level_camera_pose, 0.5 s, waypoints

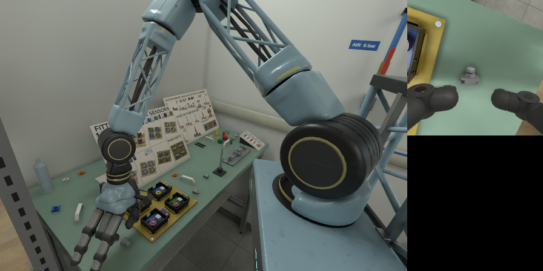R -199 536 410, 2 99 -17, -35 -15 -93, 34, tips 0 -30 158, 30 125 157, 0 28 160, -30 124 157. Base. Camera 584, 3 43 90, 100 -8 0
R450634353502599483465485407034t500500500i500500500m500500500r500500500 B500500500

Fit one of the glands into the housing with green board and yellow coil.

R451642352502599483466485407034r500500501
